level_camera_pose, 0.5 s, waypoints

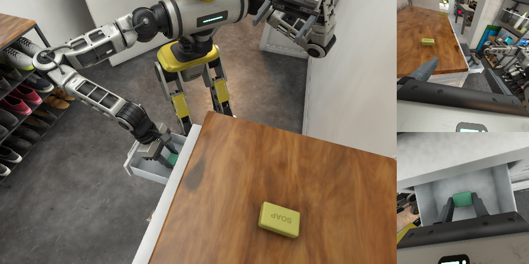R -88 648 339, 45 88 -15, -32 0 -95, 41. L 204 311 543, -59 33 -73, -78 0 63, 110. Camera 1422, 0 82 57, 100 0 0
R478662335545588485468500405041 L551578386441533427422500563110

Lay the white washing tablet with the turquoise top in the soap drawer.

R478663335545588484467500406058
